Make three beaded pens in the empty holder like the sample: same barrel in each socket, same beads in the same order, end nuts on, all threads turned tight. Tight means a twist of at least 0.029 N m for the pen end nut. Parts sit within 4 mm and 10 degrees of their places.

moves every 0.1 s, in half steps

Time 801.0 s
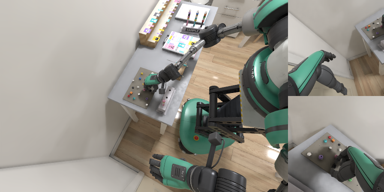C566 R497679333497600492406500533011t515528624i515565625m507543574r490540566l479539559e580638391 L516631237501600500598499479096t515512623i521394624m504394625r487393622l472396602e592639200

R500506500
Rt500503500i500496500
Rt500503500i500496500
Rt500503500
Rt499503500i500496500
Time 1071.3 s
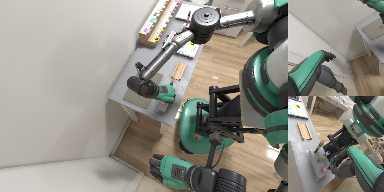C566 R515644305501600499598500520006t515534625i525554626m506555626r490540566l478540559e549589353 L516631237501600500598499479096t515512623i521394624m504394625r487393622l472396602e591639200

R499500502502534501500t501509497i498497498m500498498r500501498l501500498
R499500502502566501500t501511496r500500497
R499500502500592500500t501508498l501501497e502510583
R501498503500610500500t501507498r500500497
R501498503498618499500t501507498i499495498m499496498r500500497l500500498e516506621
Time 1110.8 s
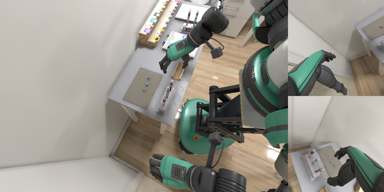C566 R525621331500600500401500486070t515504624i524589626m506589626r490540566l478539559e579568416 L516631237501600500598499479096t515512623i521394624m504394625r487393622l472396602e592639200

done
